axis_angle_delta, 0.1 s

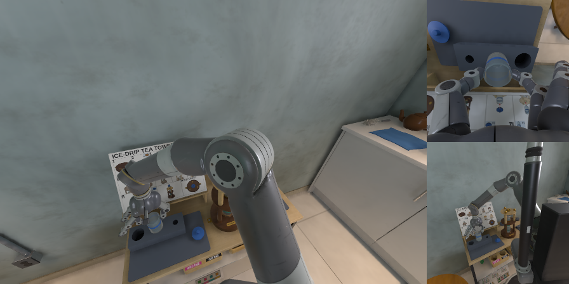R 338 473 149, -1 2 -100, -43 90 3, 53, tips 0 -40 176, 30 117 163, 0 37 178, -30 117 164. Base. Camera 28 167 811, 81 9 -58, 12 -99 0

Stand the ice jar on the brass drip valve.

position: 0.0 0.0 2.7; rotation: 0.88 -0.43 -0.20 0.1; gripper: 3.8; thumb: 0.0 1.5 -0.3; index: 0.0 -0.8 0.6; middle: 0.0 -2.2 -0.5; ring: 0.0 -0.8 0.6
base: 0.0 0.0 0.0
